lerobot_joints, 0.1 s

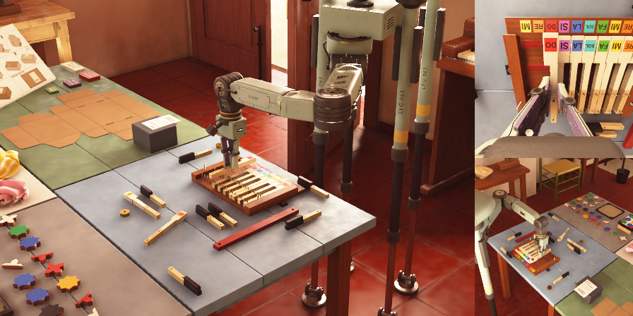R joints -22 92 92 129 90 87 -87, 502 -251 69, 0 0 -100, 35 94 0, 12. Torso joints 604. Base. Camera 2043 744 999, -76 -48 -45, -52 85 -3
{"j1.pos": -22.3, "j2.pos": 92.2, "j3.pos": 92.3, "j4.pos": 129.3, "j5.pos": 89.9, "j6.pos": 86.8, "j7.pos": -86.6, "grip.pos": 10, "t1.pos": 603.7, "forward.pos": 0.0, "left.pos": 0.0, "turn_left.pos": 0.0}

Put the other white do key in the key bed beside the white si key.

{"j1.pos": -22.2, "j2.pos": 92.0, "j3.pos": 92.7, "j4.pos": 129.3, "j5.pos": 90.3, "j6.pos": 86.6, "j7.pos": -86.6, "grip.pos": 0, "t1.pos": 603.7, "forward.pos": -0.3, "left.pos": 0.0, "turn_left.pos": 0.0}
